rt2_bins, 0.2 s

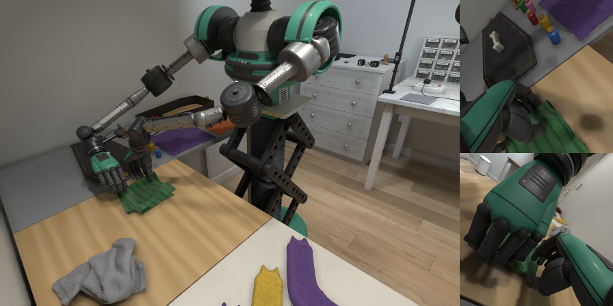R 544 -184 791, 1 32 -95, 2 95 32, 25, tips 14 27 125, 21 67 125, 4 67 125, -13 68 121, -28 70 109. L 445 -176 791, 0 22 -97, 1 97 22, 25, tips 15 -27 124, 21 -67 125, 4 -67 125, -13 -68 122, -28 -69 109. Base. Camera 772 616 1330, -59 -63 -50, -71 70 -5

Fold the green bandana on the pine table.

0 129 124 137 125 128 125 187 128 128 128 128 128 128 128 128 128 128 128 128 128 128 128 127 128 137 119 128 133 187 128 128 128 128 128 128 128 128 128 128 128 128 128 128 128 128 128 128
